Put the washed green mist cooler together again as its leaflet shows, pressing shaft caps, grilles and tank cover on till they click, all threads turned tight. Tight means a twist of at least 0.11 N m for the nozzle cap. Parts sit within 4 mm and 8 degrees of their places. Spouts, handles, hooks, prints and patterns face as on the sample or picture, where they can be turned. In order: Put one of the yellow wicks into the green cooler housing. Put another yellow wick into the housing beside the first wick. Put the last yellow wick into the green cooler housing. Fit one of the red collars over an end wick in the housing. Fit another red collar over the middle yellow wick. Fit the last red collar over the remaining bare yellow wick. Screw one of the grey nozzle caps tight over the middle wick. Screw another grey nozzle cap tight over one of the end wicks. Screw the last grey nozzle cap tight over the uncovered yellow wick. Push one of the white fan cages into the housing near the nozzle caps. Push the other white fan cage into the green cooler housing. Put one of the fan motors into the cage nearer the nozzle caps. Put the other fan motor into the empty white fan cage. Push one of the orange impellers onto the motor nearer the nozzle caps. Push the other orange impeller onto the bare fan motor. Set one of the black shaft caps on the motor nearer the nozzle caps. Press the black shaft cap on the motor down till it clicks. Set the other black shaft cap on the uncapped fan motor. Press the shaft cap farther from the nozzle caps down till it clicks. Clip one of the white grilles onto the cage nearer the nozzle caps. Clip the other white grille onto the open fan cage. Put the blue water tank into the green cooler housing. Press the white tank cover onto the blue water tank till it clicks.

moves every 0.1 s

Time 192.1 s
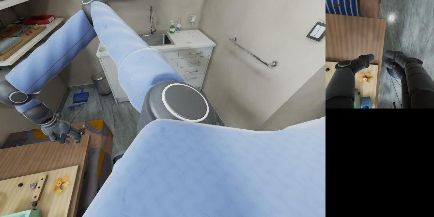C548 R369662336500600502597500523032t500472677i515526678m485526678e435530407 E420548

R464500533505500501500m500507500e492498495
R463500535505501502500e491498494
R462500536506501502500e489499493
R462500536506500502500e488499492
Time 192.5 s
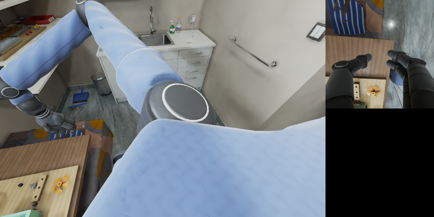C548 R352663352499600509598499522040t500468676i515530678m485530678e431529404 E420548

R462500535506500502500e486501491
R462500535506501502500e485501490
R464500535506501502500e484502489
R466500533506500502500e484503489
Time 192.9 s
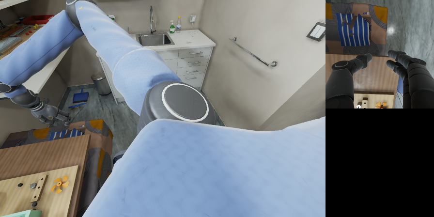C548 R336663368497599516598499521040t500468676i515531678m485530678e425528400 E420548

R470499528505500502500e484504489
R476499522
R481499517502500501500
R488498512
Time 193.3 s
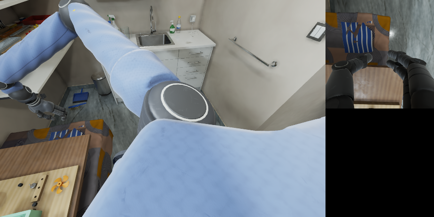C548 R327664377497598519598499521040t500468676i515531678m485530678e420529396 E420548

R493498507
R498499502501500501500
R500499499
hold
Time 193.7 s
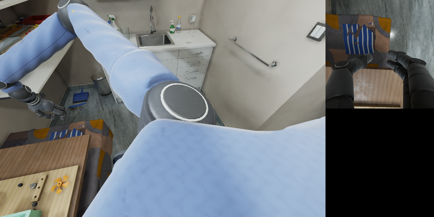C548 R324664379496598520598500521040t500468676i515531678m485530678e419530396 E420548

hold
R501498499
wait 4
R502498499
hold
hold
hold
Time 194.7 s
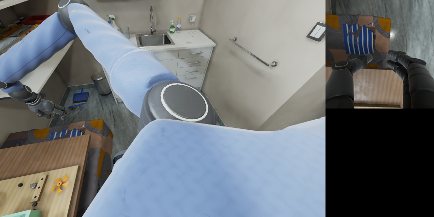C548 R325664379496598520598500521040t500468676i515531678m485530678e420530396 E420548

R503498495
R507498489500501500500
R512498478499504500500
R517498469497507500500
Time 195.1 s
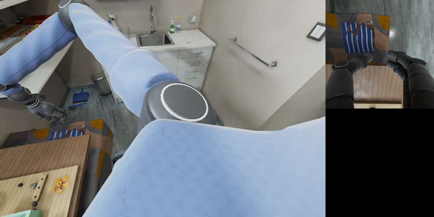C548 R328664373496598519599500517040t500468676i515531678m485530678e420530396 E420548

R522498460495511500500e500504501
R525499455494514499500e499504500
R527499452494516499500
R527499451494517500500
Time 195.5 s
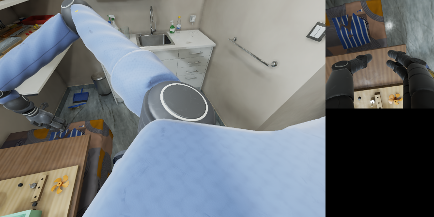C548 R339664354500599512600501496040t500468676i515531678m485530678e421531397 E420548

R527499451493517500500
R527498453493516500500e503509504
R525498456494515501500e503506503
R523499459494513501500
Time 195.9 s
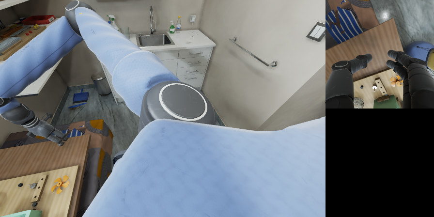C548 R349664336500600505597501475040t500468676i515531678m485530678e422533399 E420548

R518499467496509500500
R514499475497506500500
R510499482
R506498489
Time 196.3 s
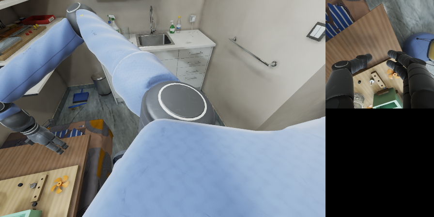C548 R355663325500600500594501466040t500468676i515531678m485530678e422535399 E420548

R503498494
hold
hold
hold
B501498498
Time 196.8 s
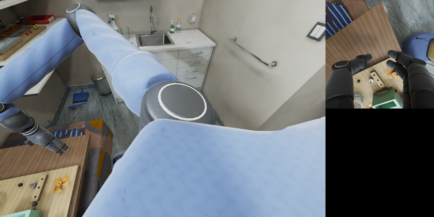C548 R355663324500600500594500466040t500468676i515531678m485530678e422535399 E420548

B504493492
B507485485
B511477478
B514469471
